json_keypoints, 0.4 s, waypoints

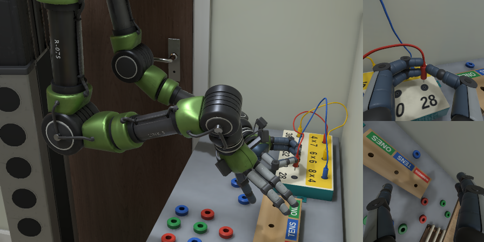R 466 -315 141, 58 -21 -79, 35 -81 47, 126, tips 0 -75 146, 12 74 147, -12 74 147. L 591 -65 94, 87 -50 -4, -50 -86 -10, 5, tips 0 12 128, 12 -9 130, -12 -10 131. Base. Camera 294 -1109 713, -1 90 -44, 100 1 0
{"right": {"points": [397.0, -290.1, 236.2, 440.9, -255.9, 107.2, 491.8, -374.4, 175.8], "thumb": [0.0, -74.9, 145.6], "index": [11.5, 73.7, 146.7], "middle": [-11.5, 73.7, 146.7]}, "left": {"points": [487.1, -4.8, 99.1, 584.8, -75.3, 92.7, 597.1, -54.1, 95.2], "thumb": [0.0, 12.0, 128.2], "index": [11.5, -9.0, 130.4], "middle": [-11.5, -10.4, 131.1]}, "base": [0.0, 0.0, 0.000]}

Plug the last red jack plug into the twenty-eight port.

{"right": {"points": [396.9, -289.8, 236.1, 440.8, -256.1, 107.0, 491.9, -374.2, 176.2], "index": [11.5, 73.6, 146.8], "middle": [-11.5, 73.6, 146.8]}, "left": {"points": [486.5, -5.4, 94.9, 585.4, -73.9, 87.8, 595.4, -56.7, 89.8], "thumb": [0.0, 2.5, 122.7], "index": [11.5, -2.3, 126.3], "middle": [-11.5, -1.5, 126.6]}, "base": [0.3, 0.0, -0.001]}
